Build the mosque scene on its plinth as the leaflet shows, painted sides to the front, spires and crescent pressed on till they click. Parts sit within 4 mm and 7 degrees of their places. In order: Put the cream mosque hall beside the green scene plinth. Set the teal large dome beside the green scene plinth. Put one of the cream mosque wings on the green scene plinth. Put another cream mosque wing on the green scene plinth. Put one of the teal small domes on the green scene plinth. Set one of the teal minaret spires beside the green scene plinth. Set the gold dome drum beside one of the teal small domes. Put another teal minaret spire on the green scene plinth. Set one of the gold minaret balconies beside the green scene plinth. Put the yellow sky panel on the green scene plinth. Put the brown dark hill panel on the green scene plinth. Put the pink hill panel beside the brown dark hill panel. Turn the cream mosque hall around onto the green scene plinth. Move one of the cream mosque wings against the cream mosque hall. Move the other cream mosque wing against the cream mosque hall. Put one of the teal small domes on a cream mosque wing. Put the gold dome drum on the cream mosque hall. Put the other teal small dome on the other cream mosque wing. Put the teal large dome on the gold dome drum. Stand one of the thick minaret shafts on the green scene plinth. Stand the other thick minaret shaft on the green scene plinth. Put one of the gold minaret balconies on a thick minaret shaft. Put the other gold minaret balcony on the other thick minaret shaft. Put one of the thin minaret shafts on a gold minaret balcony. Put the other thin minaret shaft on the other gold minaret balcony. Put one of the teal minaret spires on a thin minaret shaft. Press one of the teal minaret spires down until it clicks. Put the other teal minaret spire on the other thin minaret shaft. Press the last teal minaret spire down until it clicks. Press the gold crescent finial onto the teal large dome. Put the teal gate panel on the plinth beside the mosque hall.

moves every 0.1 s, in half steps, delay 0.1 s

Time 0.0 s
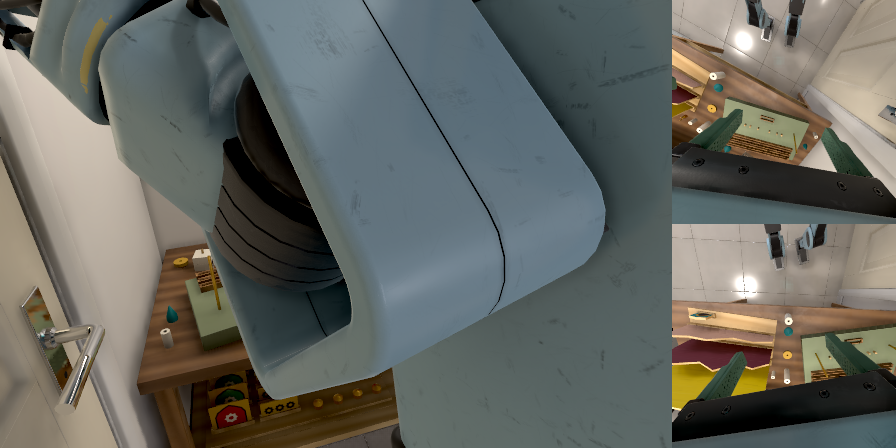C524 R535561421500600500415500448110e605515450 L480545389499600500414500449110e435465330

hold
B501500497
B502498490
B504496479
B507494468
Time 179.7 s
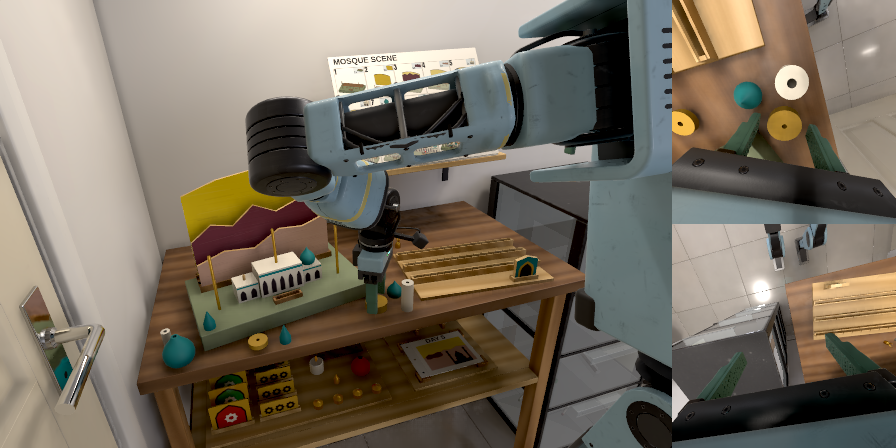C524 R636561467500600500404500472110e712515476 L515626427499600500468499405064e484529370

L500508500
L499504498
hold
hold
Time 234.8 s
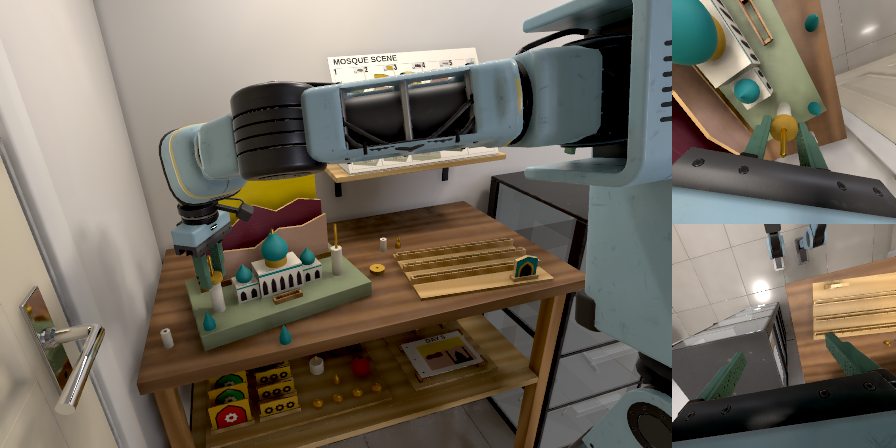C524 R636561467500600500404500472110e712516476 L436602419500600501468501405035e483522362

hold
hold
L501482502
L501456502
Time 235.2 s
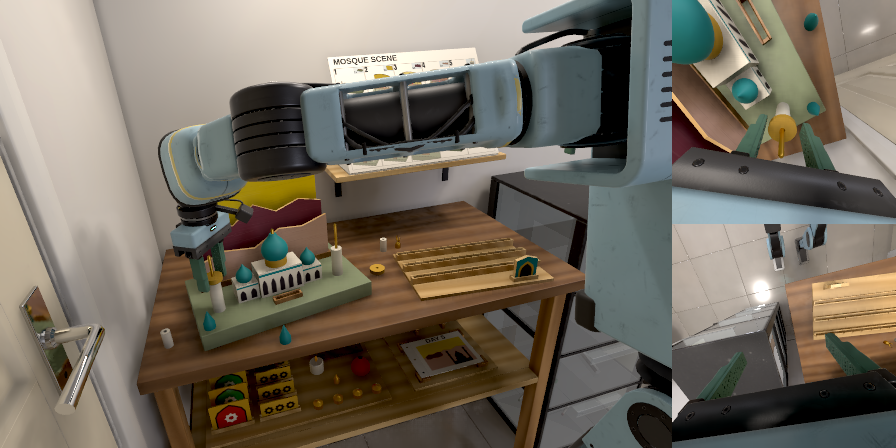C524 R636561467500600500404500472110e712516476 L436602418500600501468500405047e483522361

L501428502
L500408500
L508402503
L522408507
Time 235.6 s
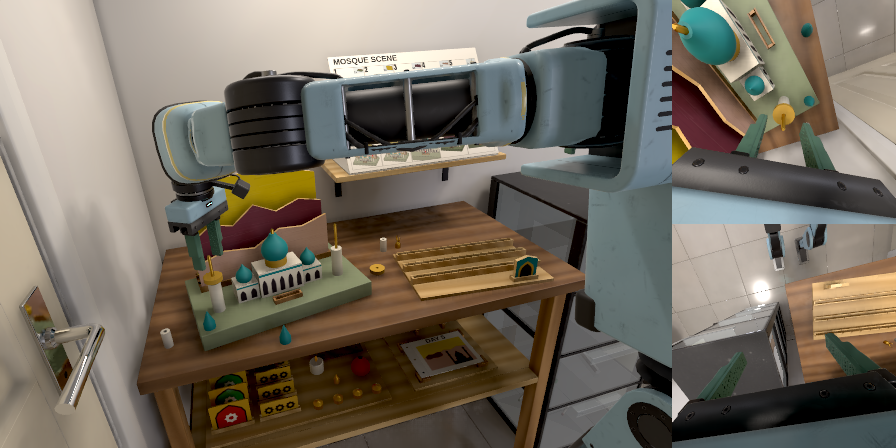C524 R636561467500600500404500472110e712516476 L436585419499600501468501405047e483518356

L529432530
L529468564
L540494581
L567504571
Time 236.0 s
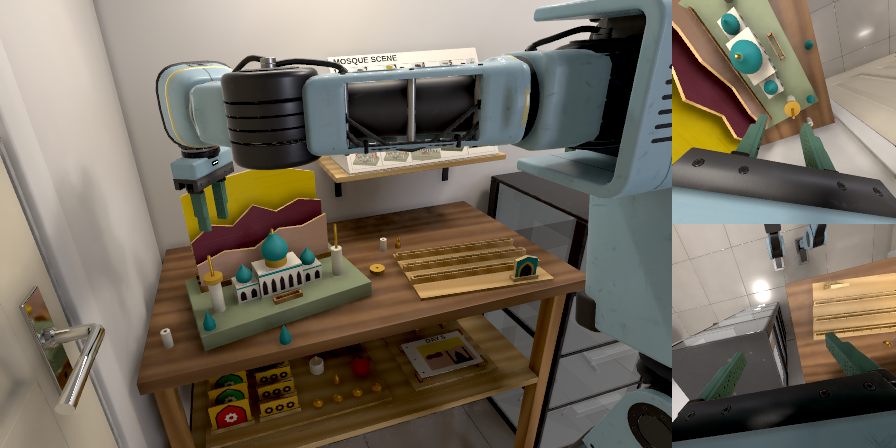C524 R636561467500600500404500472110e712516476 L442573428500600501468501405047e483517362

L589500553
L598498541500502500500
L598500536e500494509
L599502538e500492518
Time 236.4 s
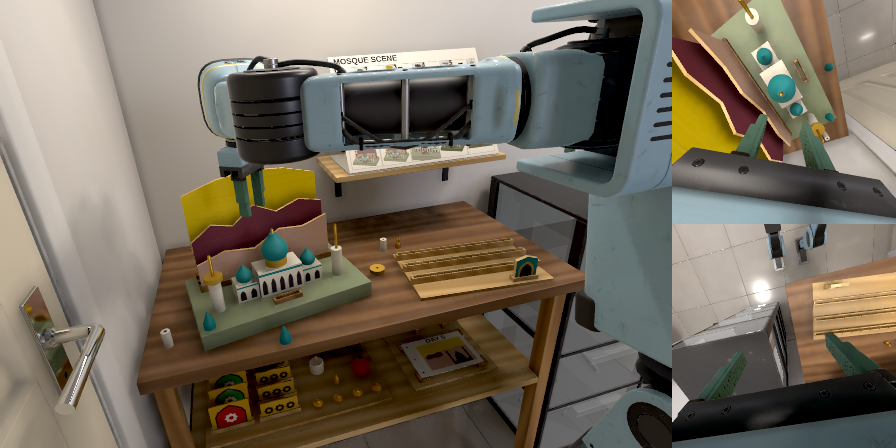C524 R636561467500600500404500472110e712516476 L461574439499600500467500406047e483517364

L599500538
L598500536
L598500536
L599502538
